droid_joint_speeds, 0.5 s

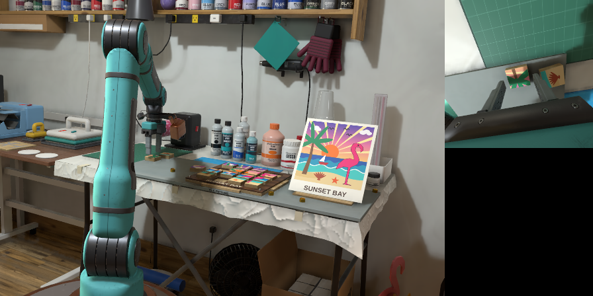R joints -52 7 108 0 65 115, 457 501 58, 0 0 -100, 89 45 0, 58. Camera -438 -1140 440, 59 78 -19, 80 -60 5

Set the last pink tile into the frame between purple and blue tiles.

[0.00, 0.02, 0.05, 0.00, -0.08, 0.00, 0.47]
